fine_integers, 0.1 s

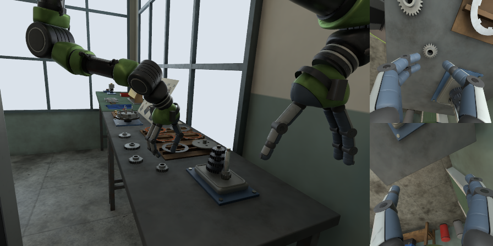R 636 -135 189, 0 0 -100, 100 0 0, 126, tips 0 -75 146, 12 74 147, -12 74 147. L 380 158 72, 0 0 -100, 84 54 0, 44, tips 0 31 145, 12 -30 147, -12 -30 146. Base. Camera 387 -473 319, 8 97 -24, 100 -7 6
63600,-13473,18867,-22201,-22206,36,12610,0,-7485,14559,1151,7362,14674,-1151,7362,14674,38001,15842,7171,15140,27521,-7,4354,0,3089,14532,1151,-2986,14662,-1152,-2963,14637,0,0,0

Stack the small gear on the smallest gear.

63607,-13480,18853,-22199,-22203,41,12610,0,-7483,14560,1152,7360,14675,-1151,7360,14675,37434,16100,6433,15198,27462,32,4347,0,3076,14553,1152,-3039,14652,-1151,-2974,14631,5,-4,-1
